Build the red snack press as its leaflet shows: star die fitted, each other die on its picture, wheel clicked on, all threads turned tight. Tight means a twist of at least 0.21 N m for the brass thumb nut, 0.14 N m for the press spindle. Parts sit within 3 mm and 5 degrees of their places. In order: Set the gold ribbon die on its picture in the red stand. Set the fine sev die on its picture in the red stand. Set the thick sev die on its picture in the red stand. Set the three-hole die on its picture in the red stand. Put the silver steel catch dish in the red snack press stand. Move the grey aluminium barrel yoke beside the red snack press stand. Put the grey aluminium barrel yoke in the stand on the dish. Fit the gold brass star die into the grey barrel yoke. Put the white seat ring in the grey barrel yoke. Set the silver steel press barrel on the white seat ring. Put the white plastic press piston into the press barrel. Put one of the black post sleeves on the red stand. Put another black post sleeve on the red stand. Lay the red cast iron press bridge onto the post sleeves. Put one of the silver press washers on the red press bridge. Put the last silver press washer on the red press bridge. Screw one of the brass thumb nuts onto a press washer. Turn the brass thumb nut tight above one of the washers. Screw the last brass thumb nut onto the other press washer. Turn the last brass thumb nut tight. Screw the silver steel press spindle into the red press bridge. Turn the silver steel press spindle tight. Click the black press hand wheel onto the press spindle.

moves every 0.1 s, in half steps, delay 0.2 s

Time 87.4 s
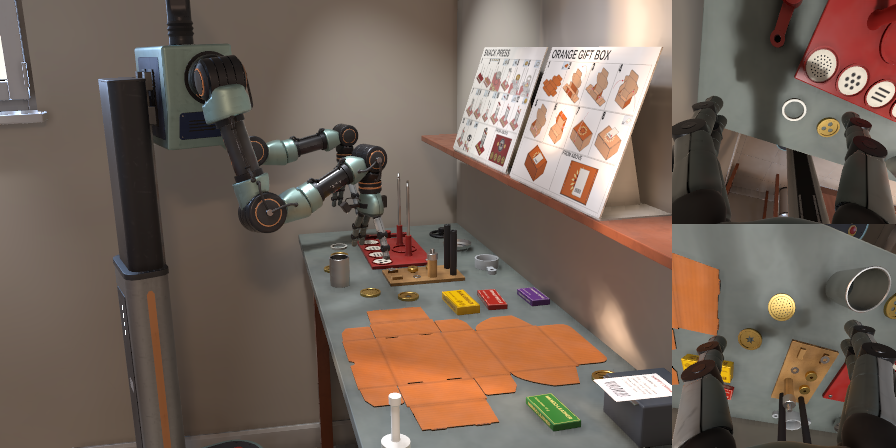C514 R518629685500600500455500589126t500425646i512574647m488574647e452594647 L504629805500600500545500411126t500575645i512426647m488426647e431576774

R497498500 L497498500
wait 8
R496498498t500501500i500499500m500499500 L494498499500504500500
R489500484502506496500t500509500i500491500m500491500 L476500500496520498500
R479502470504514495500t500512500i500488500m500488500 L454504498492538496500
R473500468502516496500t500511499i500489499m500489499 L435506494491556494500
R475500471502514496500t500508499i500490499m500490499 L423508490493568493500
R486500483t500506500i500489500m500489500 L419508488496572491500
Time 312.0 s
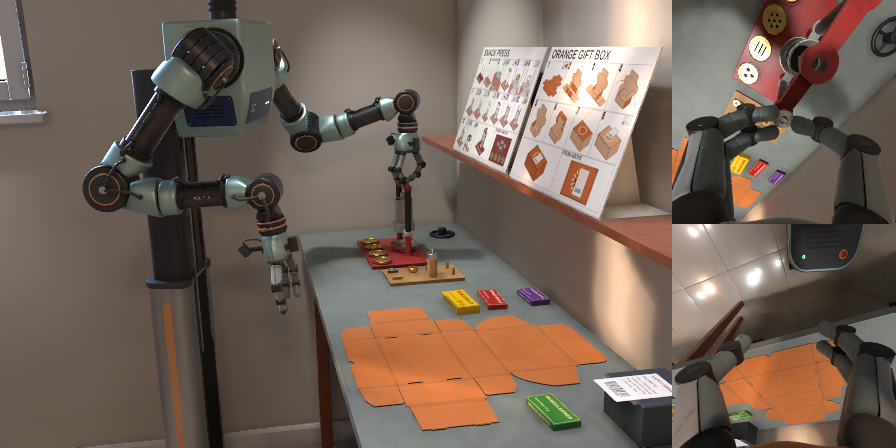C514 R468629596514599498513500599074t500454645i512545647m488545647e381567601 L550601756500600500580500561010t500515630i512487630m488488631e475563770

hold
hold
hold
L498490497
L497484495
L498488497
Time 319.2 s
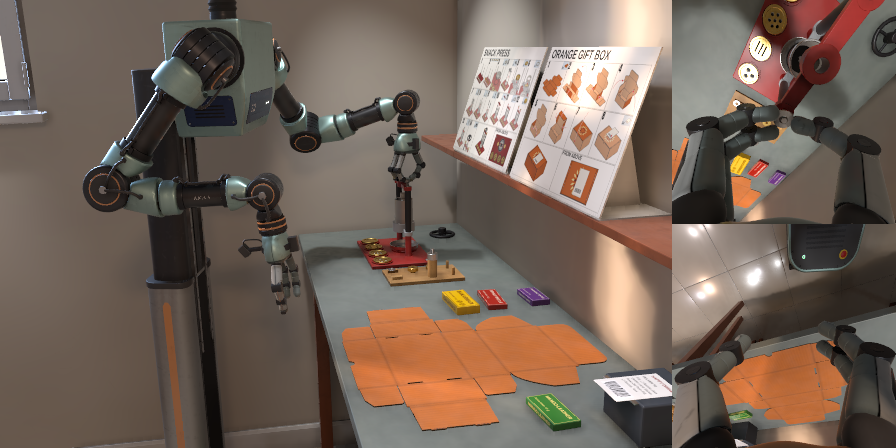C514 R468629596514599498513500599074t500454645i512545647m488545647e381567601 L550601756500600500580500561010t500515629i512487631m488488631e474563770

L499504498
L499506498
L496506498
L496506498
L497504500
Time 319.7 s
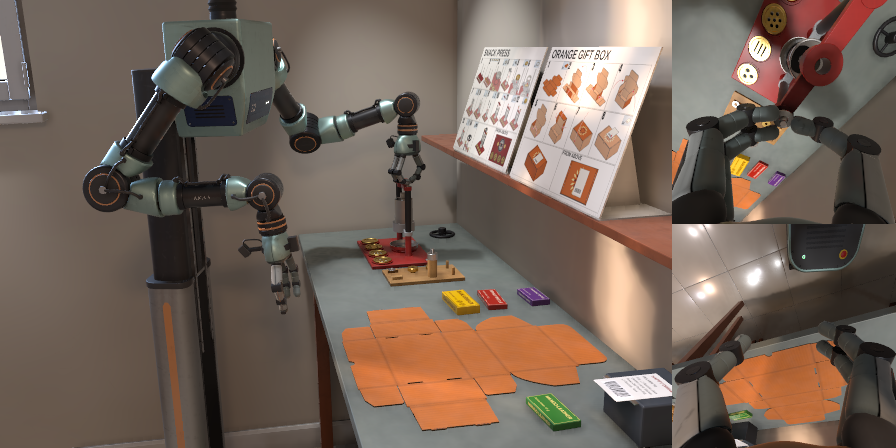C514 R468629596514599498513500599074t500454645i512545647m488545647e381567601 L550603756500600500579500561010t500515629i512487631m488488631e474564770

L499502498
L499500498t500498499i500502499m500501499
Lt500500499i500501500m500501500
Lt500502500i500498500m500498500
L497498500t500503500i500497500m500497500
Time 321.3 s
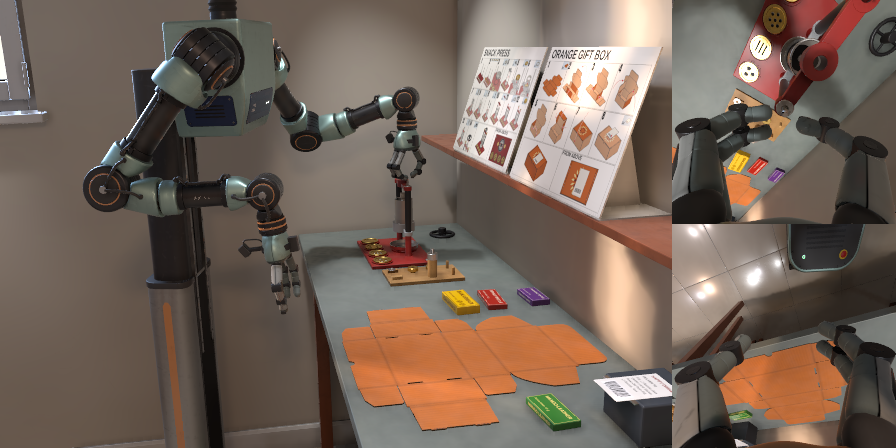C514 R468629596514599498513500599074t500454645i512545647m488545647e381567601 L550598755502600500578499562024t500521629i512480631m488480631e475562771

L478554420497462495500
L475572425500458500500
L473578436500456503500
L471584447499452506500
L468588454499450506500
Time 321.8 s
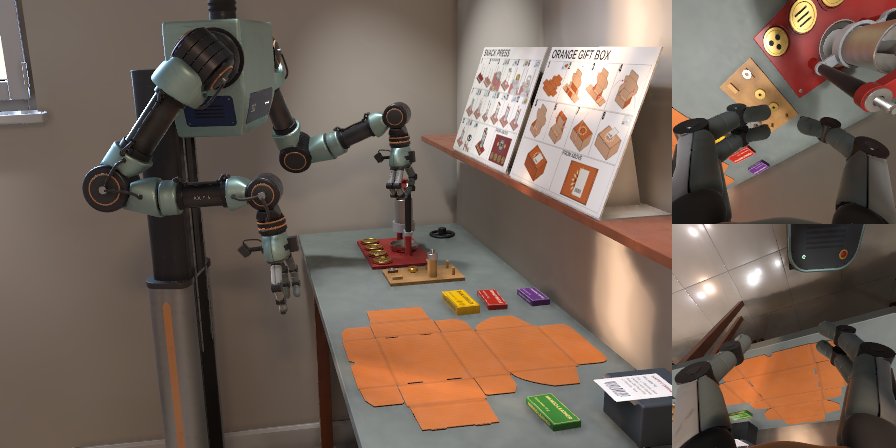C514 R468629595514599498513500599074t500454645i512545647m488545647e381567601 L544613733507600500548497588026t500522629i512479631m488479631e466578750

L468592457499450506500
L468592461498452504500
L472590466500456503500
L474590469500460503500
L481574479500472503500
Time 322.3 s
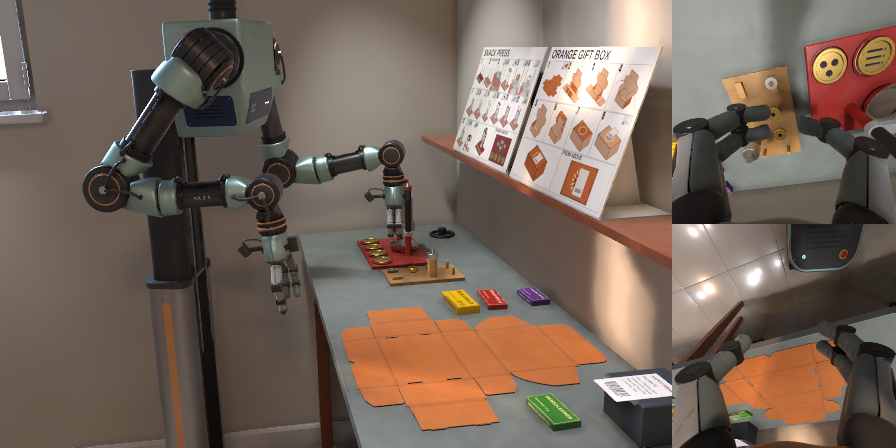C514 R468629596514599498513500599074t500454645i512545647m488545647e381567601 L536638721502600501504499600026t500522629i512479631m488479631e456584732

L488552489500484503500
L494530495500492500500
L498512497
hold
L498500501500500500500
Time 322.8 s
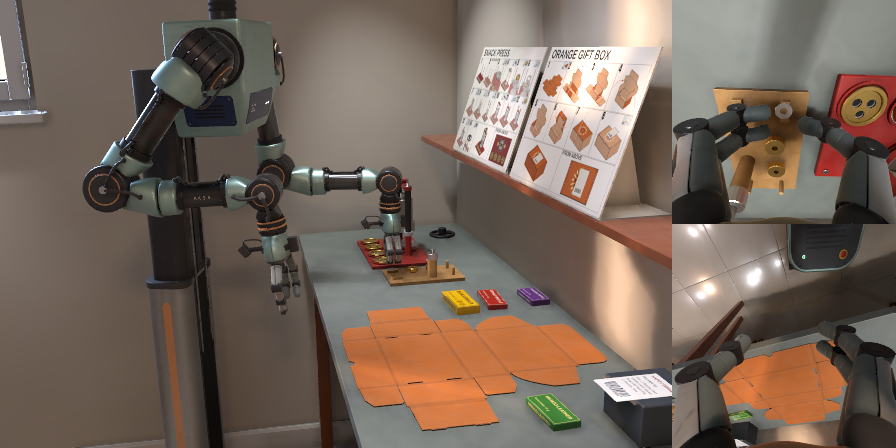C514 R468629596514599498513500599074t500454645i512545647m488545647e381567601 L533651718500600501489499599026t500522629i512479631m488479631e454585727

hold
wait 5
L500498503
hold
hold
hold
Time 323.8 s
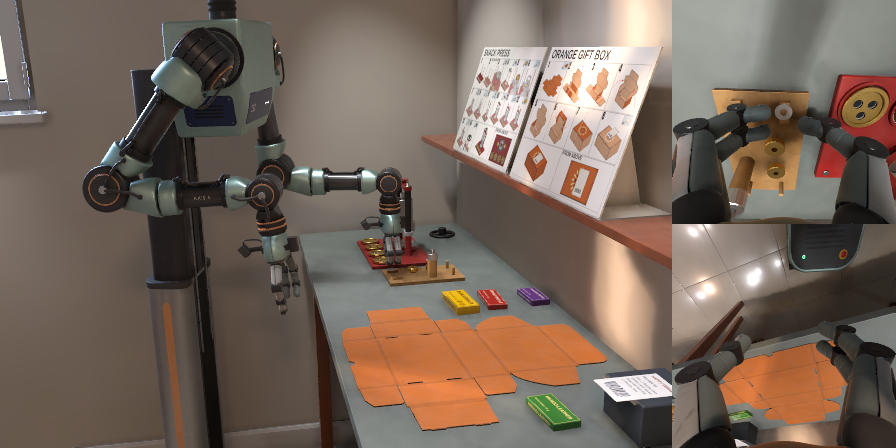C514 R468629595514599498513500599074t500454645i512545647m488545647e381567601 L533651718500600501489499599026t500522629i512479631m488479631e455585728

L500522497
L500540497t500494500i500504500m500504500
L500528500t500493500i500505500m500505500
L500508500i500505500m500505500
Li500505500m500505500
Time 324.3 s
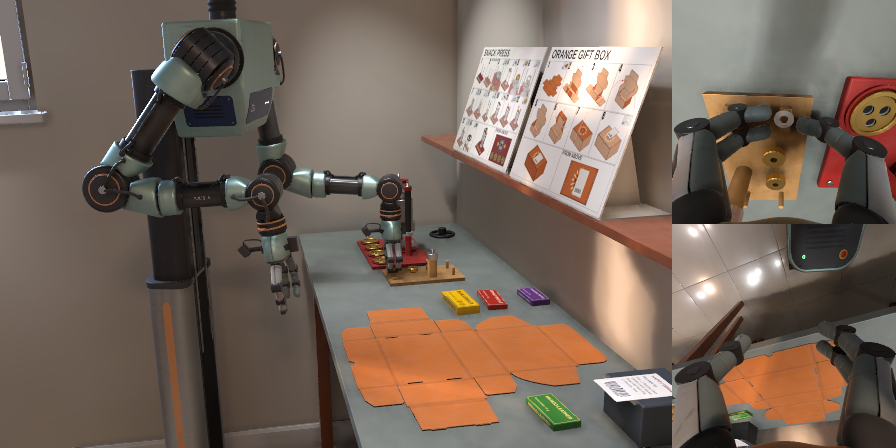C514 R468629595514599498513500599074t500454645i512545647m488545647e381567601 L533657718500600501489499599019t500518629i512482631m488482631e456585727

Lt500498500i500505500m500505500
Lt500498500i500505500m500505500
Lt500501499i500501499m500501499
Lt500499498i500501499m500501499
hold
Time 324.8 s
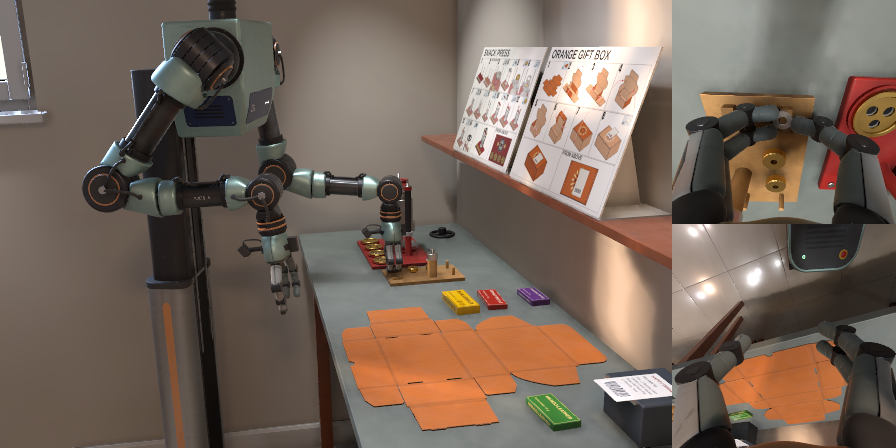C514 R468629595514599498513500599074t500454645i512545647m488545647e381567601 L533657718500600501489499599011t500516630i512487631m488487631e456585727

Lt500497498i500502499m500502499
Lt500497499
hold
hold
L500494500
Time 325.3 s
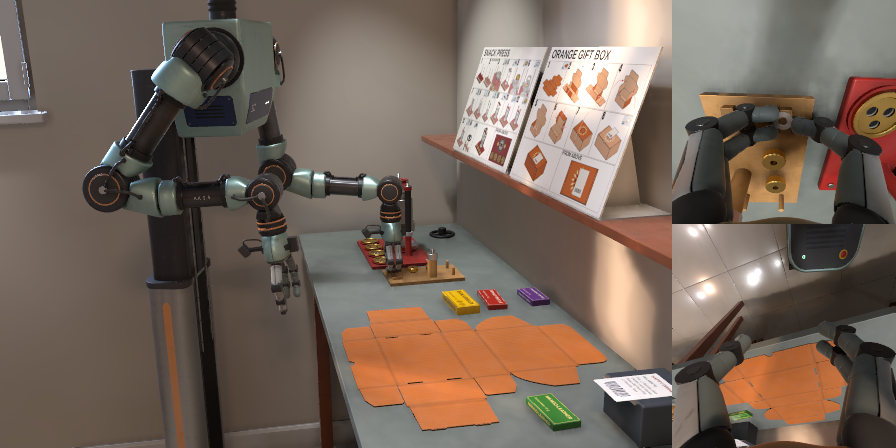C514 R468629595514599498513500599074t500454645i512545647m488545647e381567601 L533657718500600501489499599011t500515629i512487630m488487630e456585727

L500490500
L498484501
L498478501
L499460508500502500500
L497440519500506500500
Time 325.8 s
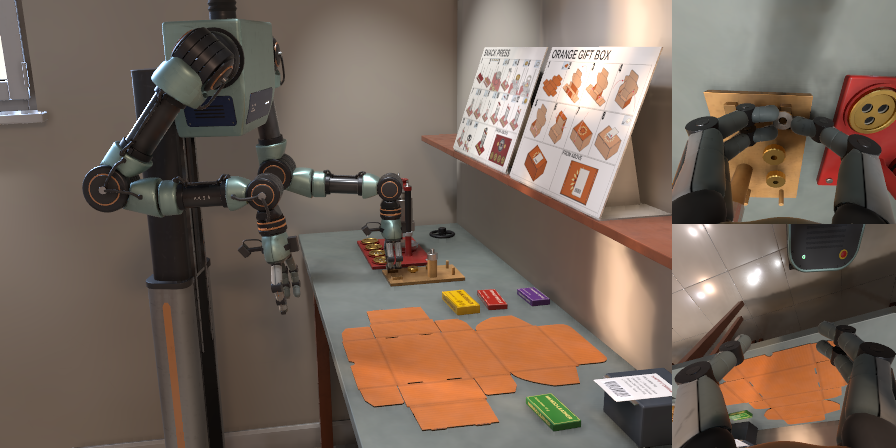C514 R468629595514599498513500599074t500454645i512545647m488545647e381567601 L533654718500600501489499599011t500515629i512487630m488487630e455585727

L496424539500516500500
L494420558500522500500
L494418568500526500500
L493422573500528500500
L494424575502530499500
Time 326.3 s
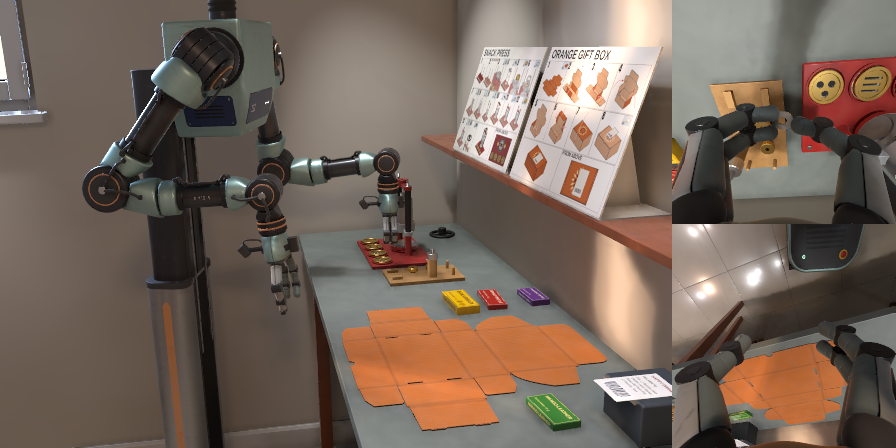C514 R468630595514599498513500599074t500454645i512545647m488545647e381567601 L533636728501600501501499600011t500515629i512487630m488487630e454583738

L494426575502532499500
L494426575502532499500
L497426576502532499500
L501432575500532500500
L505436574501532502500
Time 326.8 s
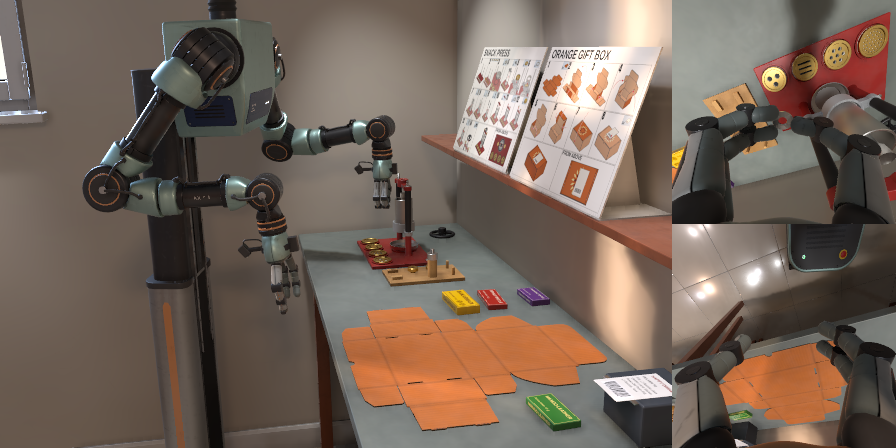C514 R468629596514599498513500599074t500454645i512545647m488545647e381567601 L531614751503600502534497594011t500515629i512487630m488487630e455563776

L511442572501532502500
L519448572500534500500
L526458572498534501500
L534466569500534503500
L540478567501532502500
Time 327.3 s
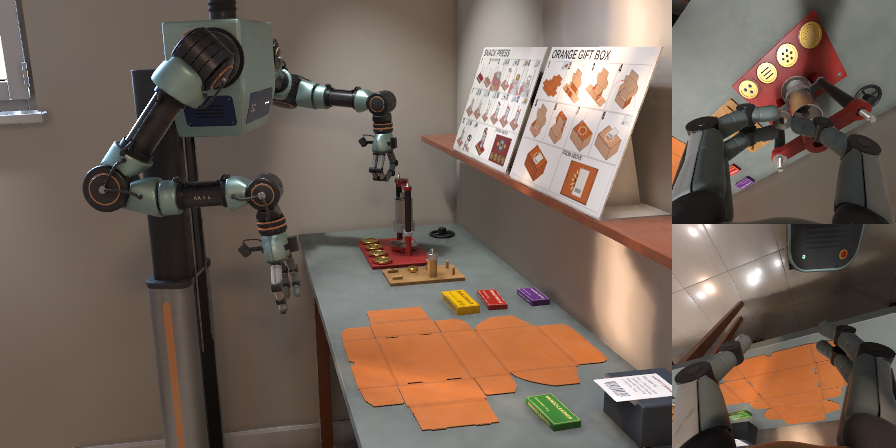C514 R468629596514599498513500599074t500454645i512545647m488545647e381567601 L536600771502600502561497579011t500515629i512487630m488487630e460528797

L537494560500528503500
L530504547500524503500
L522506531500516500500
L511504516502510499500
L505500507
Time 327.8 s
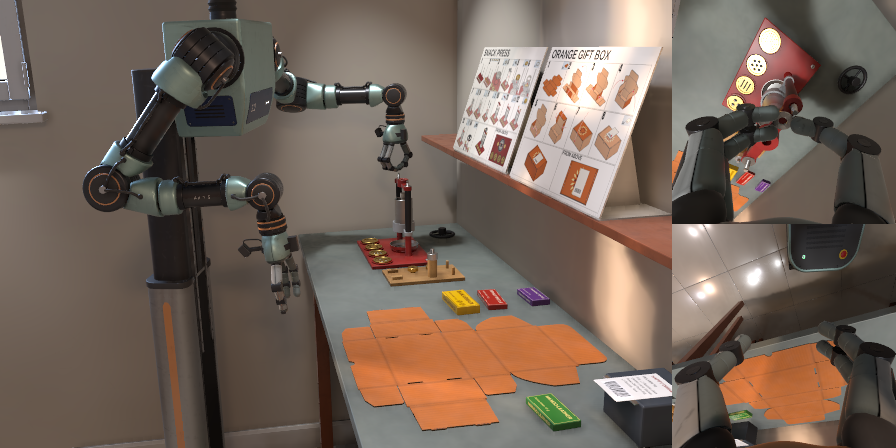C514 R468629596514599498513500599074t500454645i512545647m488545647e381567601 L545598786501600500579500562011t500515629i512487630m488487630e465538792

hold
hold
hold
hold
hold
hold
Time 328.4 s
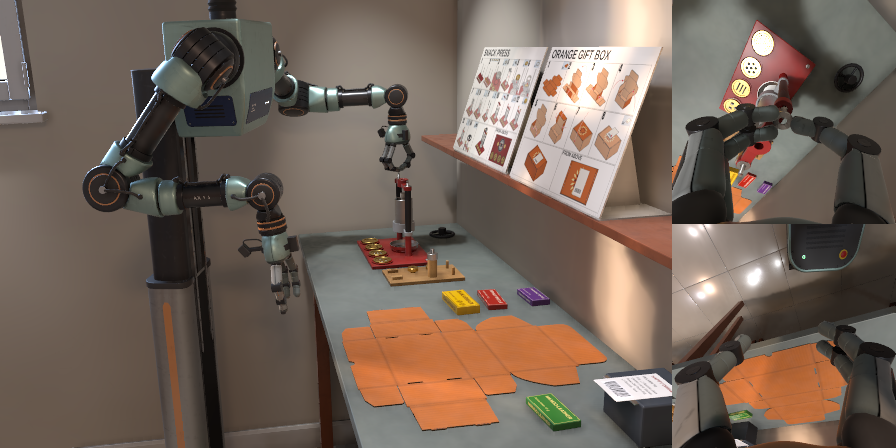C514 R468629596514599498513500599074t500454645i512545647m488545647e381567601 L546599787501600500580499560011t500515629i512487630m488487630e466539792

hold
L498496497
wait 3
L497500500
L497504500
L499504498
L499504498
L499502498
hold
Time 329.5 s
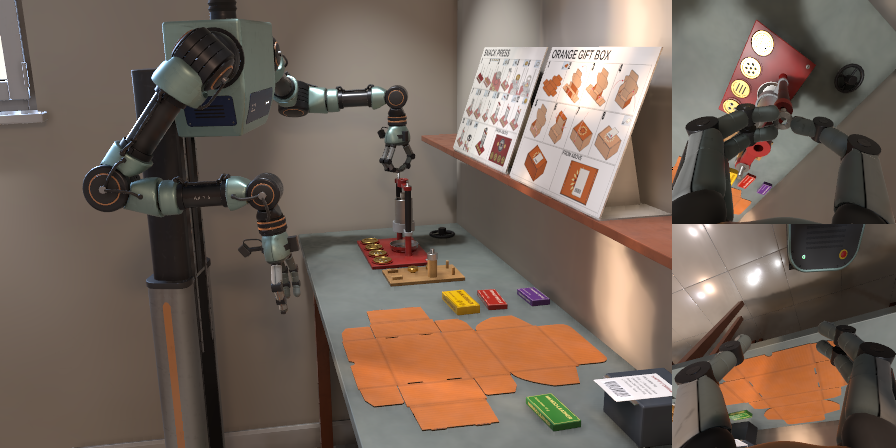C514 R468629596514599498513500599074t500454645i512545647m488545647e381567601 L546600787501600500580499560011t500515629i512487630m488487630e466540791

L498500497
L498502497
hold
L499500498
L497502500
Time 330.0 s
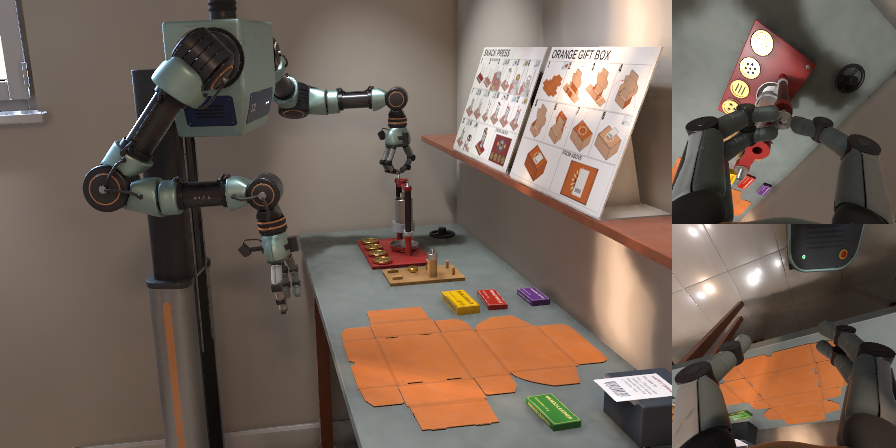C514 R468629596514599498513500599074t500454645i512545647m488545647e381567601 L546601787501600500580499560011t500515629i512487630m488487630e466541791

L497504500
L499506498
L498508497
L498508497501500502500
L499508498
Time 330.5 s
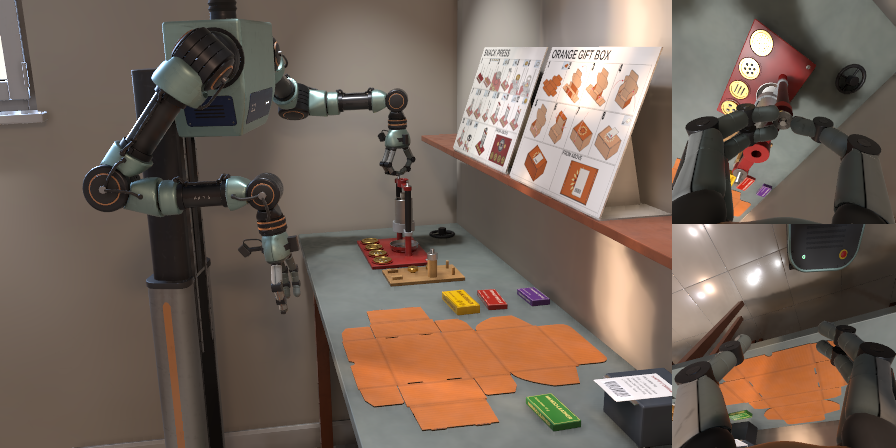C514 R468629596514599498513500599074t500454645i512545647m488545647e381567601 L546602787501600500580499560011t500515629i512487630m488487630e466542790

L499504498
hold
L496498498t500499500i500501500m500501500
Lt500501500i500499500m500499500
L499498498t500502500i500498500m500498500
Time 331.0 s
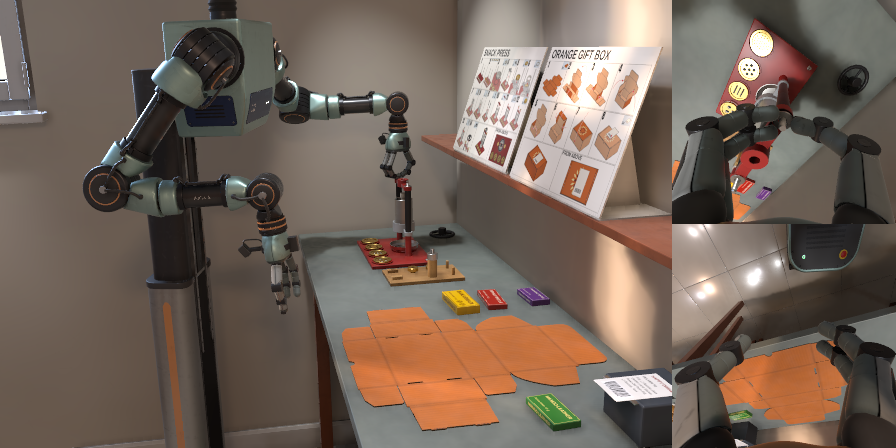C514 R468629596514599498513500599074t500454645i512545647m488545647e381567601 L546604788500600501580500560011t500515629i512487630m488487630e466544789

L499498498t500503500i500497500m500497500
Lt500502500i500497500
Lm500498500
hold
Li500499500
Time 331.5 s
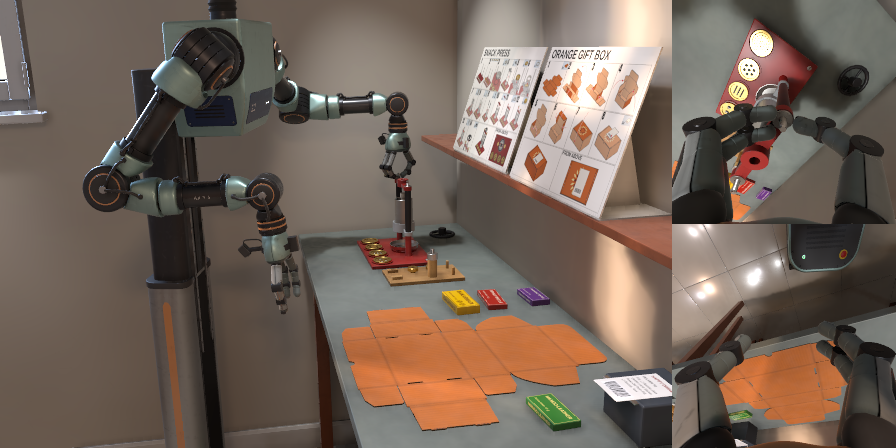C514 R468629596514599498513500599074t500454645i512545647m488545647e381567601 L546604788500600501580499560016t500518629i512484630m488484631e466544789

hold
hold
L499470498t500506500i500493500m500494500
L503444493500496500500t500508500i500492500m500492500
L523446467498474501500
L544466440497450502500
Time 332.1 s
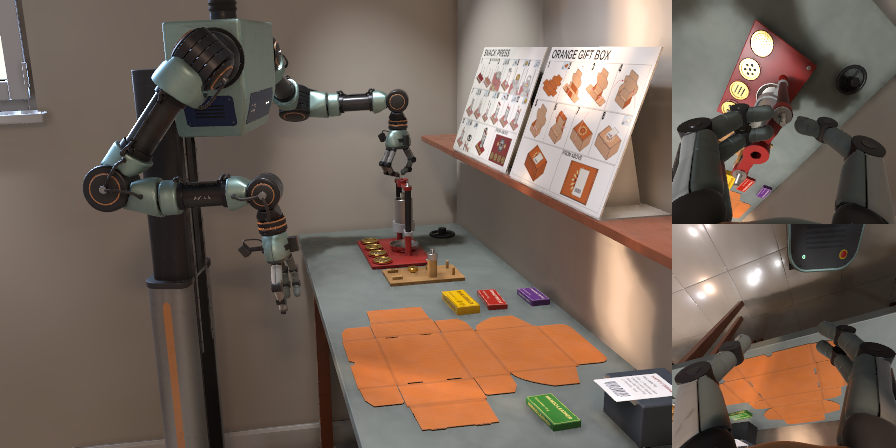C514 R468629596514599498513500599074t500454645i512545647m488545647e381567601 L546599787500600501579499561027t500523629i512479631m488479631e467541791

L558494423497438502500
L561518416498434501500
L553536412500432500500
L539546417500436500500
L524556420502442499500
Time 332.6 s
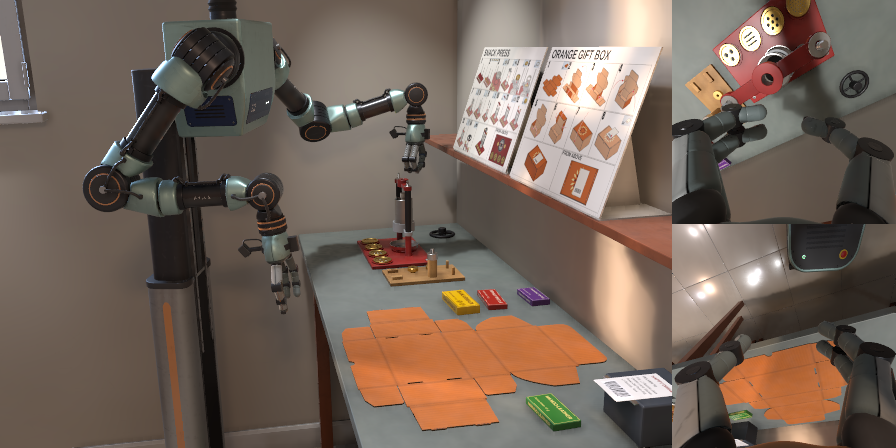C514 R469629596514599498513500599074t500454645i512545647m488545647e381567601 L559598770499600498540502592033t500526629i512475631m488475631e481555774

L513564420502444496500
L505568423502446496500
L503570424502446499500
L501572424500444500500
L497572426500442500500
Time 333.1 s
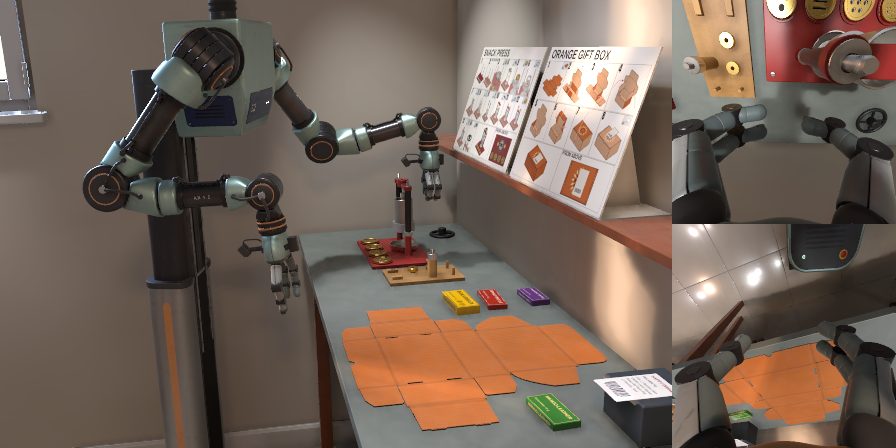C514 R468629596514599498513500599074t500454645i512545647m488545647e381567601 L565618746501600499480501598033t500526629i512475631m488475631e486570748

L490572429500440500500
L485574430500436500500
L480578433500436500500
L479576439500444500500
L484564455500460500500
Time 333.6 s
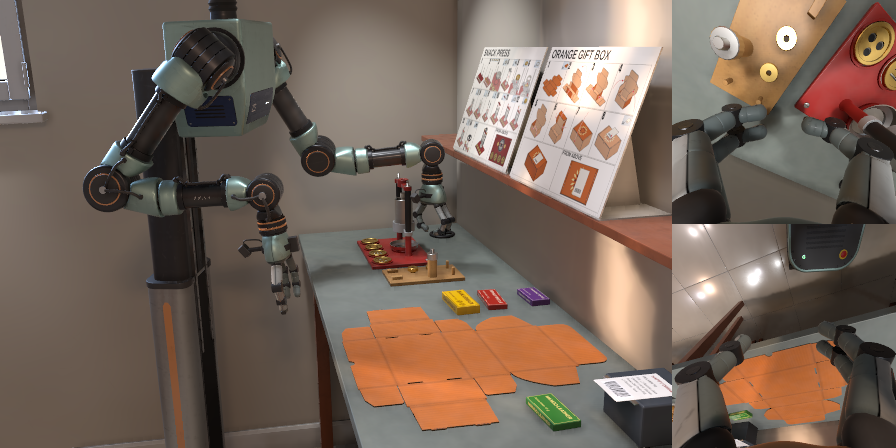C514 R468629596514599498513500599074t500454645i512545647m488545647e381567601 L563639726500600500429500571033t500526629i512475631m488475631e484576731

L489546474500478500500
L494524487500490500500
L497510495
hold
hold
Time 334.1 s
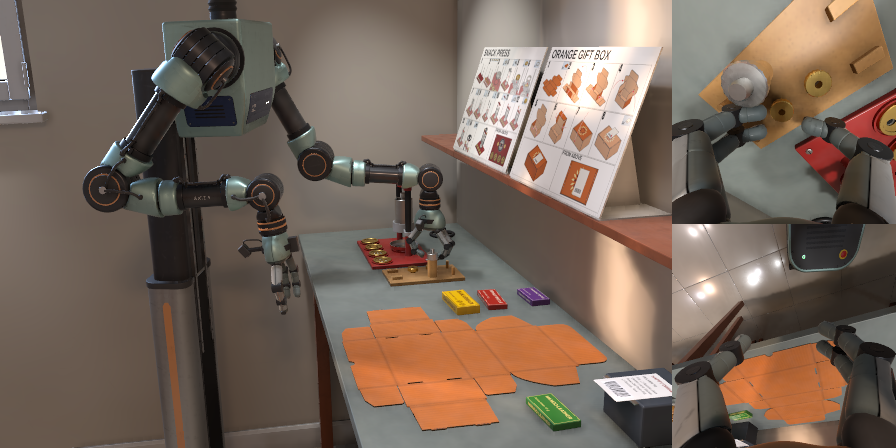C514 R469630595514599498513500599074t500454645i512545647m488545647e381567601 L561650719499600500416500554033t500526629i512475631m488475631e483577725

hold
hold
hold
L500498503
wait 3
L498514501
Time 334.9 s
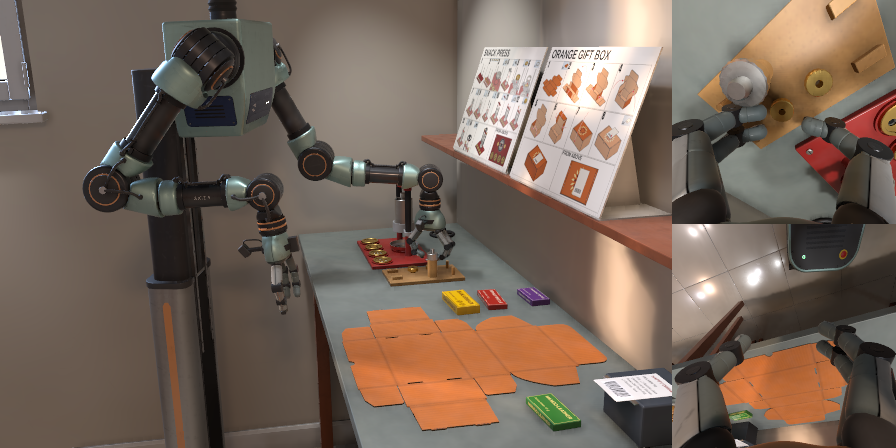C514 R468629596514599498513500599074t500454645i512545647m488545647e381567601 L561650720500600500416500555033t500526629i512475631m488475631e483577725

L501530502
L500534500
L498530501
L498516501
L499502498
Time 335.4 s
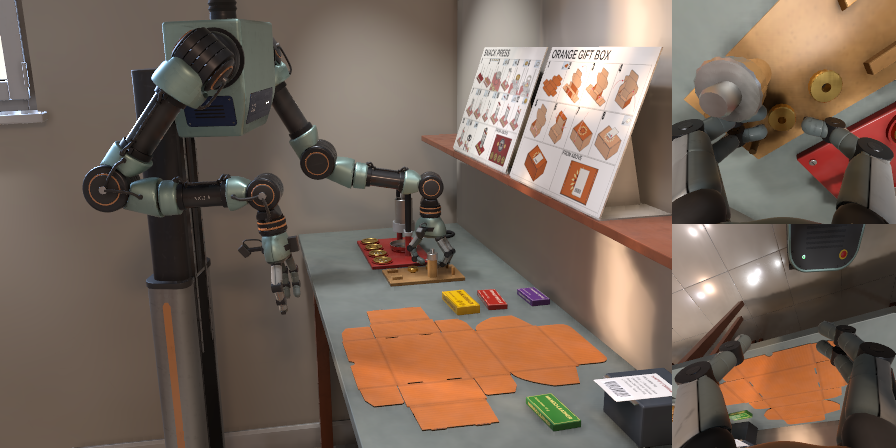C514 R468629595514599498513500599074t500454645i512545647m488545647e381567601 L561657720499600500416499555033t500526629i512475631m488475631e485576725

hold
Lt500495500i500504500m500504500
Lt500494500i500505500m500505500
Li500505500m500505500
Li500505500m500505500
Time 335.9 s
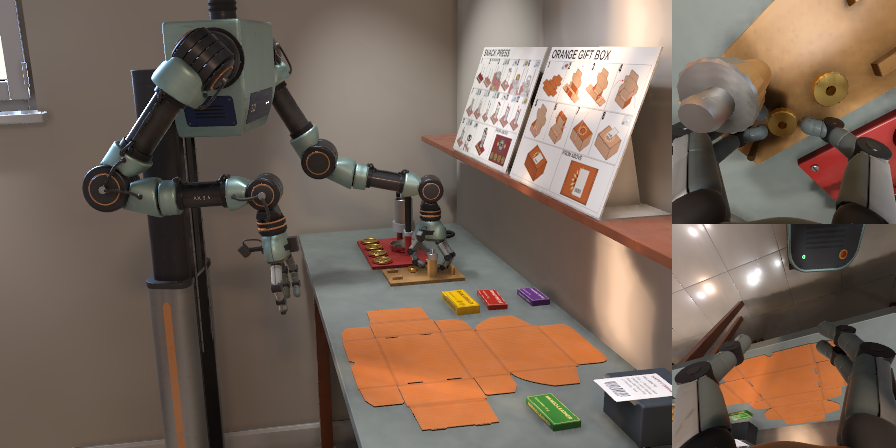C514 R468629595514599498513500599074t500454645i512545647m488545647e381567601 L561658720500600500416500555027t500523629i512478631m488478631e485576725

Lt500503500i500505500m500502500
Lt500501499i500501499m500501499
Lt500496498i500503498m500503498
Lt500492496i500504497m500506497
Lt500494497i500503498m500504498
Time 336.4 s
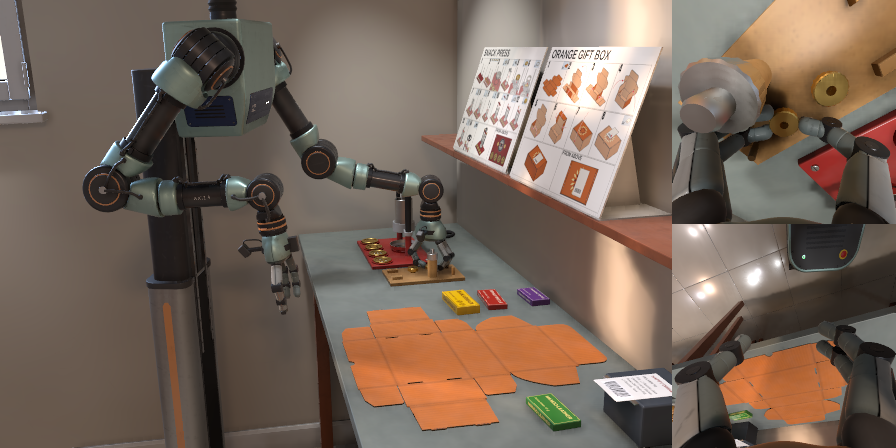C514 R468629595514599498513500599074t500454645i512545647m488545647e381567601 L561658720500600500416500555024t500522629i512482630m488481630e485576724

L498498501t500494498i500505498m500506498
hold
Lt500494498i500506498m500506498
Lt500493498m500507498
Li500506498
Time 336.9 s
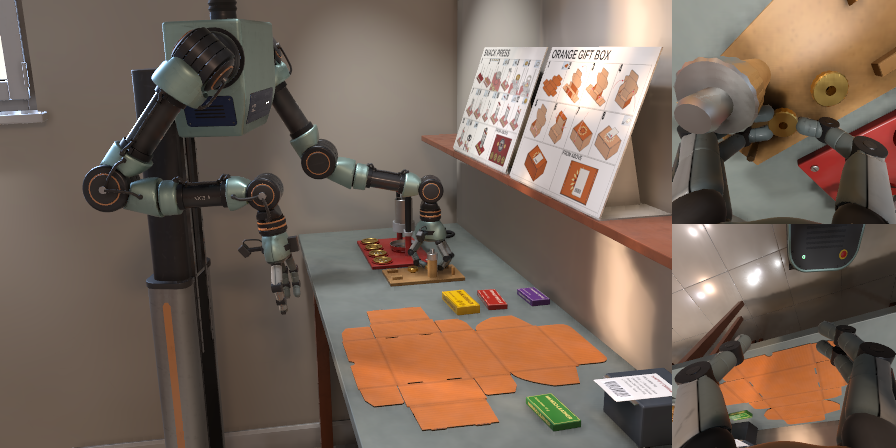C514 R468629596514599498513500599074t500454645i512545647m488545647e381567601 L561658720500600500416500555021t500521628i512482630m488482630e485576725

hold
L498494501t500492497m500507497
L498472501500496500500i500507498
L499446506499490498500t500492496i500507497
L499424516499474498500m500508496
L497416527499456498500t500491496
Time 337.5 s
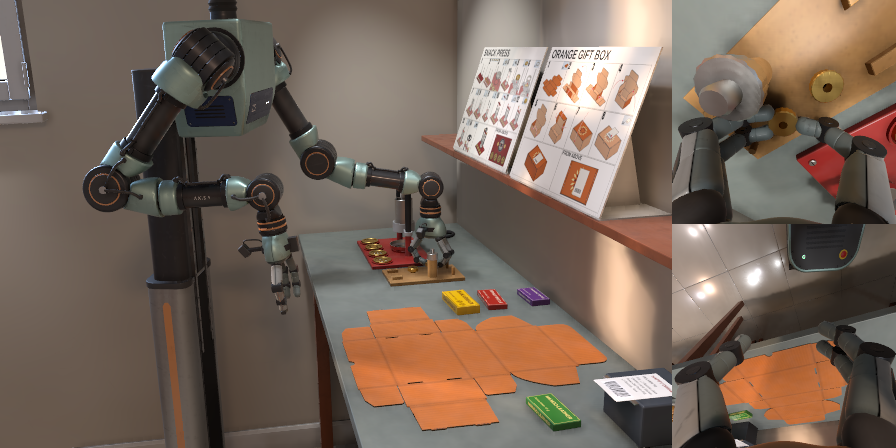C514 R469630595514599498513500599074t500454645i512545647m488545647e381567601 L561652720500600500414500552020t500520629i512483631m488482631e484577726

L496418529498442497500i500508497
L495424531496434498500
L493428529496430498500
L491432528496430498500
L489434527494432499500
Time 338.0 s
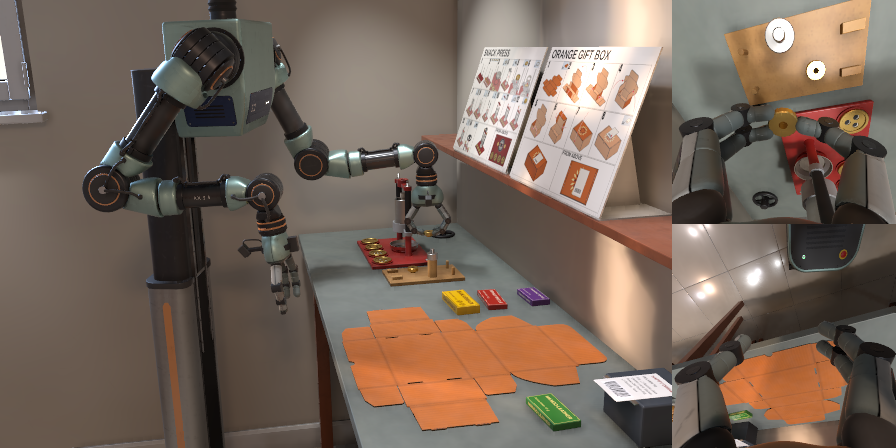C514 R468629596514599498513500599074t500454645i512545647m488545647e381567601 L561631728504600498400504499020t500520629i512483631m488482630e479578735

L492432527494430499500
L491434528494430499500
L491434528494430499500
L489436530494430499500
L489438530493430500500
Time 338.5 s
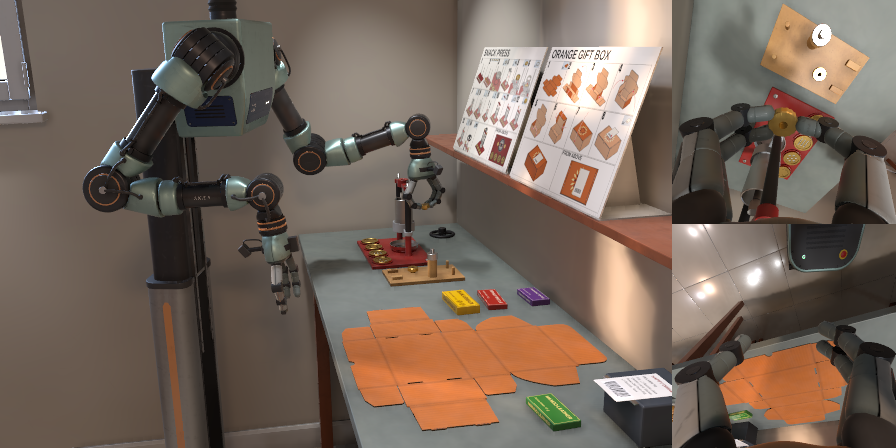C514 R468629596514599498513500599074t500454645i512545647m488545647e381567601 L559613736507600497421504438020t500520629i512483631m488482630e478575747

L487440531493430500500
L486444532494430502500
L484452536493430505500
L480462541495430506500
L476480543499434508500
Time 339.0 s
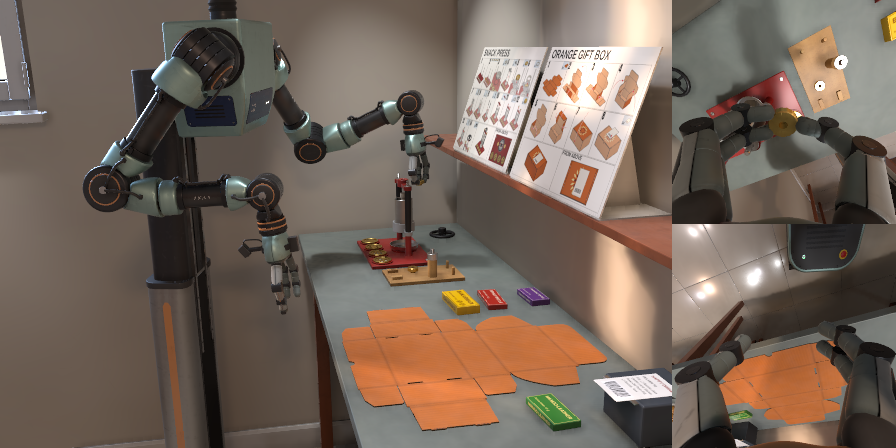C514 R468629596514599498513500599074t500454645i512545647m488545647e381567601 L556598745508600496476498403020t500520629i512483631m488482630e478567762

L475492544501440512500
L477502538502452510500
L482508527503466508500
L489506515503482505500
L495502506501494502500
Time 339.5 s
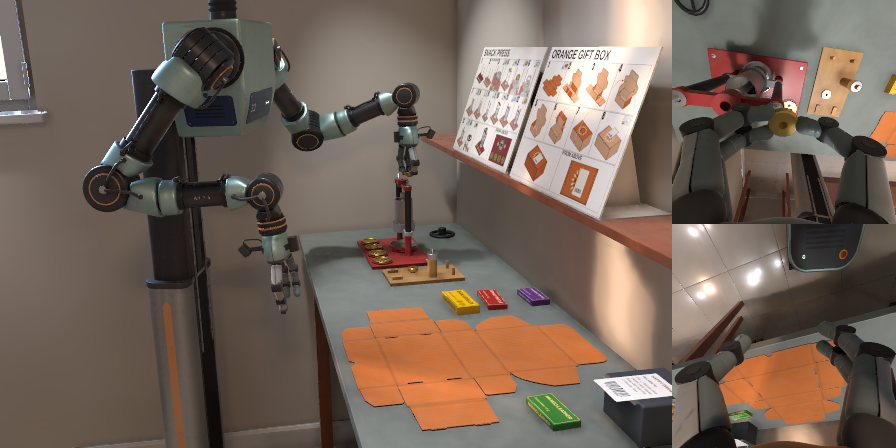C514 R468629596514599498513500599074t500454645i512545647m488545647e381567601 L550597755501600499526499403020t500520629i512483631m488482630e475561772

L498498501500498500500
L497498500
hold
L497496500500500500500
hold
hold
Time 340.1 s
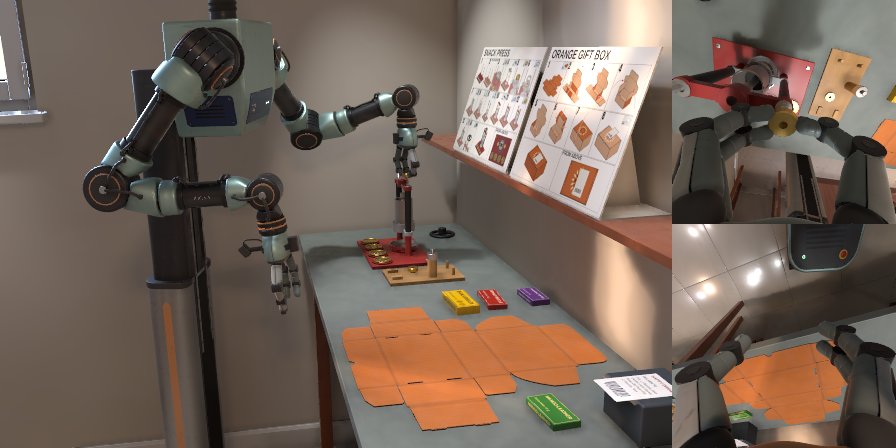C514 R468629596514599498513500599074t500454645i512545647m488545647e381567601 L550597756500600500529500404020t500520629i512483631m488482630e475561772

hold
hold
L498498497
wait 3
L496498498
L496500498
L496502498
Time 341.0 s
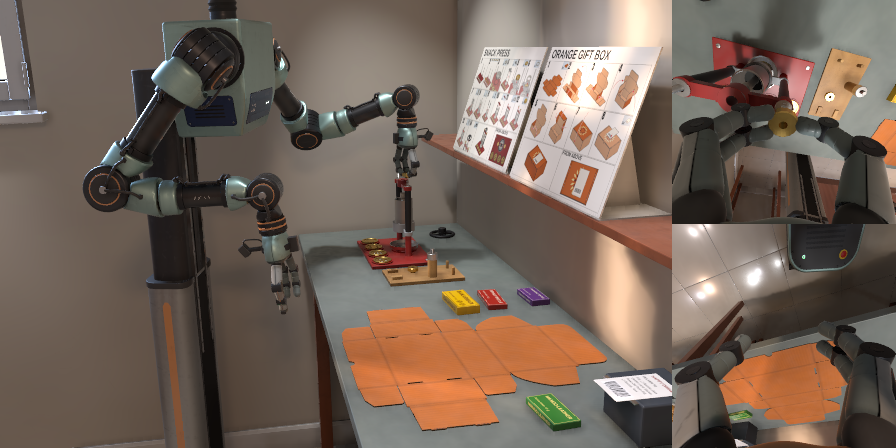C514 R468629596514599498513500599074t500454645i512545647m488545647e381567601 L549597756500600500529500404020t500520629i512483631m488482630e475561772

L496504498
L497506500
L499506498
L499506498
L497506500
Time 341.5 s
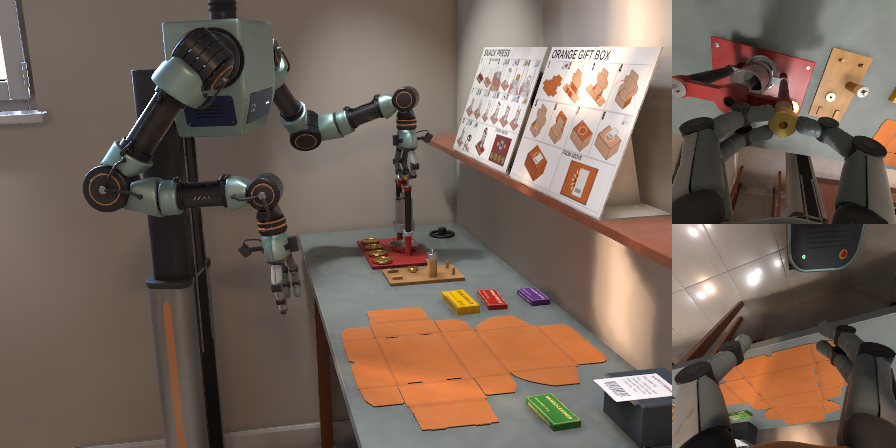C514 R468629596514599498513500599074t500454645i512545647m488545647e381567601 L549599756500600500529500404020t500520629i512483631m488482630e474562771

L496506498
L496506498
L496506498
L496506498
L496504498
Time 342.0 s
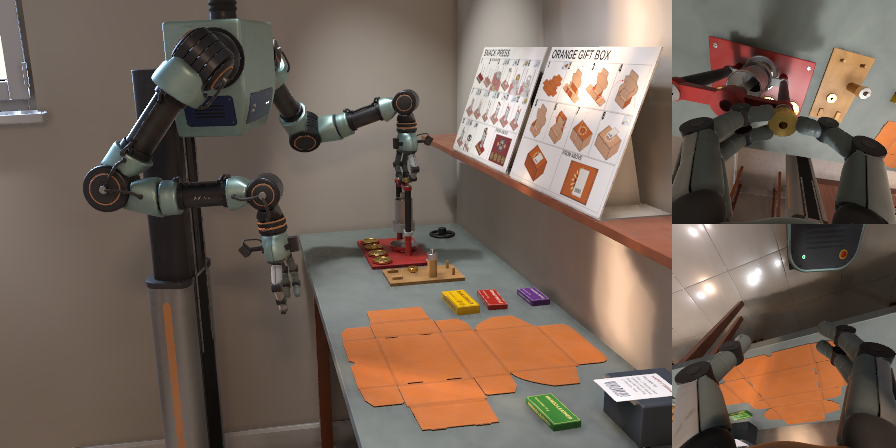C514 R468629596514599498513500599074t500454645i512545647m488545647e381567601 L549601756500600500529500404020t500520629i512483631m488482630e474563771

hold
L496500498
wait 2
L496500498500546500500
L496500498500592500500
L496500498500610500500
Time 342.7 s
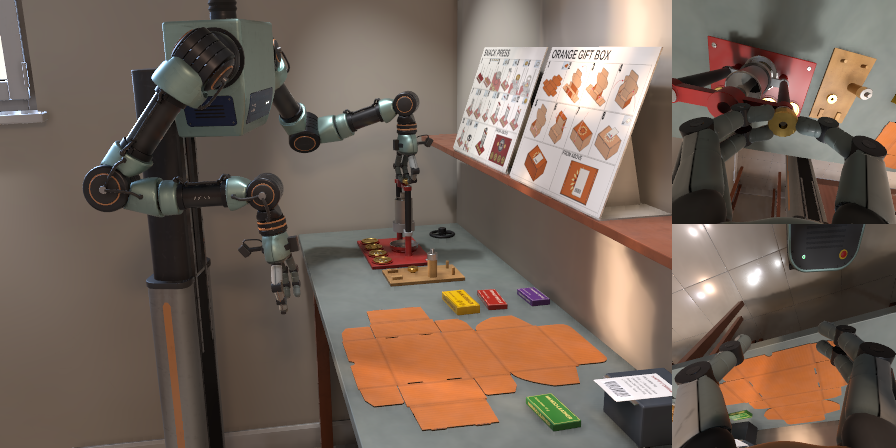C514 R468629596514599498513500599074t500454645i512545647m488545647e381567601 L550602756500600500517500401020t500520629i512483631m488483630e474563771

L496500498500612500500
L496500498500612500500
L496500498500610500500
L496500498500614500500
L494500499500614500500
